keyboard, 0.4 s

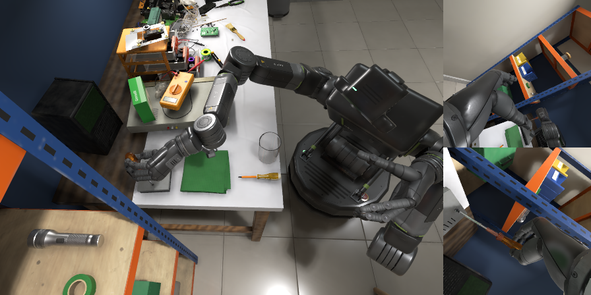R -273 581 304, -95 18 25, -23 10 -97, 15, tips 15 30 124, 21 60 125, 4 60 124, -13 59 121, -28 57 110. L 252 482 193, -98 -5 22, 22 -8 97, 96, tips 15 12 123, 21 -106 124, 4 -106 125, -13 -107 122, -28 -104 102. Camera 1530, -6 86 51, 100 7 0

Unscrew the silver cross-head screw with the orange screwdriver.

R> d2 f5 w1 q9 x15 L> d1
